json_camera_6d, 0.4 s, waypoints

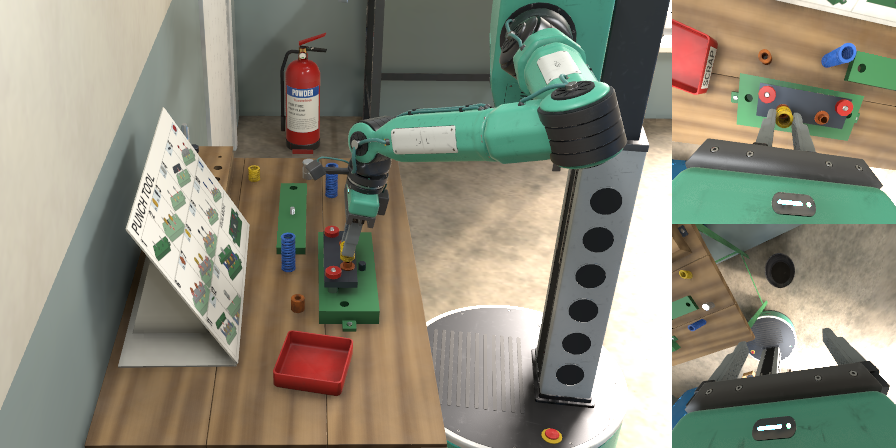R 25 -540 2032, -2 85 53, 14 -53 84, 110. L 22 35 1550, -21 83 52, -2 -53 85, 24. Base. Camera 962, 2 -85 -53
{"right": {"position": [0.025, -0.540, 2.032], "rotation": [-0.990, -0.088, 0.110, 0.140, -0.526, 0.839], "gripper": 0.110}, "left": {"position": [0.022, 0.035, 1.550], "rotation": [-0.977, -0.166, -0.134, -0.025, -0.534, 0.845], "gripper": 0.024}, "base": [0.000, 0.000, 0.000]}

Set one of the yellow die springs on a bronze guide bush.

{"right": {"position": [0.025, -0.540, 2.032], "rotation": [-0.990, -0.088, 0.110, 0.140, -0.526, 0.839], "gripper": 0.110}, "left": {"position": [0.022, 0.043, 1.554], "rotation": [-0.977, -0.166, -0.134, -0.025, -0.533, 0.846], "gripper": 0.000}, "base": [0.000, 0.000, 0.000]}
